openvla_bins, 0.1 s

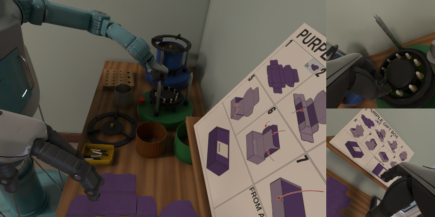R -138 93 285, 20 78 60, 97 -8 -21, 96, tips 15 -12 123, 21 106 124, 4 106 125. L -21 -98 1032, -11 77 63, -78 33 -53, 0, tips 15 -38 125, 16 -56 126, 7 -44 67. Base. Camera 710, 10 -77 -63

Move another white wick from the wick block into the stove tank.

128 128 128 128 128 128 255 128 128 128 128 128 128 128 128 128 127 131 130 128 128 128 0 128 128 128 128 128 128 128 128 128 128 128 128
